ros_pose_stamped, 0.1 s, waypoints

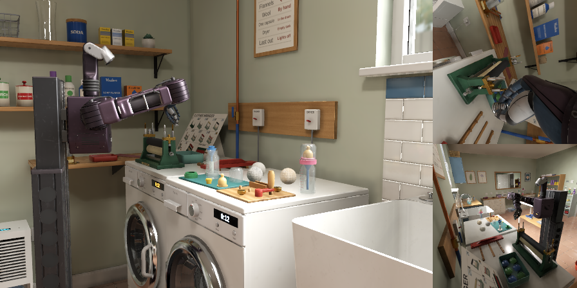R 423 200 1089, 46 16 -87, -33 94 0, 14, tips 13 26 104, 18 51 105, 3 53 105, -11 45 102, -24 47 91. Base. Camera 108 -1699 1157, 26 96 -9, 96 -26 0
pose: {position: {x: 0.4229, y: 0.2001, z: 1.0891}, orientation: {x: -0.163, y: 0.953, z: 0.043, w: 0.251}}
gripper: {position: 0.0135}
thumb: {thumb_x: 0.0127, thumb_y: 0.0259, thumb_z: 0.1042}
index: {index_x: 0.0176, index_y: 0.0507, index_z: 0.1055}
middle: {middle_x: 0.0034, middle_y: 0.0533, middle_z: 0.1052}
ring: {ring_x: -0.0105, ring_y: 0.0453, ring_z: 0.1018}
little: {little_x: -0.0236, little_y: 0.0471, little_z: 0.0915}
base: {forward: 0.0000, left: 0.0000, turn_left: 0.000}

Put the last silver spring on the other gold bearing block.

pose: {position: {x: 0.4141, y: 0.2323, z: 1.0946}, orientation: {x: -0.135, y: 0.959, z: 0.043, w: 0.247}}
gripper: {position: 0.0006}
thumb: {thumb_x: 0.0137, thumb_y: 0.0366, thumb_z: 0.1010}
index: {index_x: 0.0175, index_y: 0.0446, index_z: 0.1043}
middle: {middle_x: 0.0035, middle_y: 0.0474, middle_z: 0.1032}
ring: {ring_x: -0.0105, ring_y: 0.0452, ring_z: 0.1019}
little: {little_x: -0.0234, little_y: 0.0480, little_z: 0.0915}
base: {forward: -0.0001, left: -0.0001, turn_left: 0.000}
